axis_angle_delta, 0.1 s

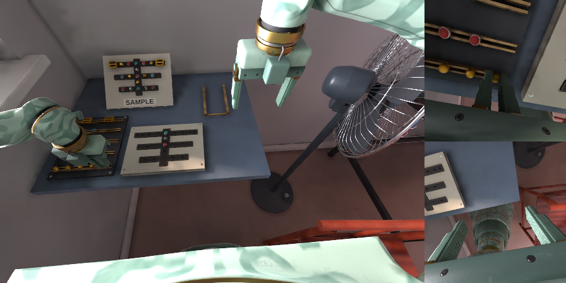R 421 -127 242, 0 0 -100, 0 -100 0, 90. L 411 316 24, 1 -1 -100, 0 -100 1, 10. Base. Camera 148 -5 504, 55 -4 -83, -8 -100 0

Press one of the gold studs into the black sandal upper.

right position: 0.0 0.0 0.0
left position: 0.0 -0.2 1.1; gripper: 0.0
base: 0.0 0.0 0.0
